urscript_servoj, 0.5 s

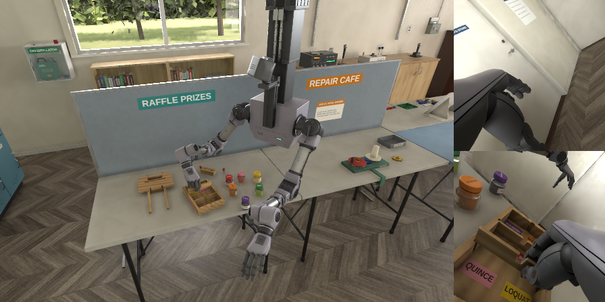R joints 7 32 117 69 -93 -42, 435 -277 824, -1 7 -100, 38 93 6, 0, tips 15 41 124, 21 55 126, 5 55 125, -12 43 56, -28 40 51. L joints 31 -2 78 -16 -48 8, 715 292 869, 41 16 -90, -90 -7 -42, 96, tips 15 12 123, 26 -105 124, 5 -106 125, -16 -106 122, -40 -102 103. Torso joints 373. Base. Camera 1276 623 1789, -68 -53 -50, -61 79 -2
servoj([0.1251, 0.5602, 2.0393, 1.2057, -1.6170, -0.7341]) # right
rq_move(255) # right
set_thumb([0.015, 0.041, 0.124]) # right
set_index([0.021, 0.055, 0.126]) # right
set_middle([0.005, 0.055, 0.125]) # right
set_ring([-0.012, 0.043, 0.056]) # right
set_little([-0.028, 0.040, 0.051]) # right
servoj([0.5363, -0.0369, 1.3629, -0.2798, -0.8320, 0.1330]) # left
rq_move(0) # left
set_thumb([0.015, 0.012, 0.123]) # left
set_index([0.026, -0.105, 0.124]) # left
set_middle([0.005, -0.106, 0.125]) # left
set_ring([-0.016, -0.106, 0.122]) # left
set_little([-0.040, -0.102, 0.103]) # left
set_torso([0.373])
set_base([0.000, 0.000, 0.0000])

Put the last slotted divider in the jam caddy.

servoj([0.1175, 0.5524, 2.0255, 1.1954, -1.6098, -0.7525]) # right
set_thumb([0.021, 0.075, 0.105]) # right
set_index([0.019, 0.030, 0.113]) # right
set_middle([0.005, 0.037, 0.113]) # right
set_little([-0.027, 0.040, 0.051]) # right
set_base([0.000, 0.000, -0.0002])
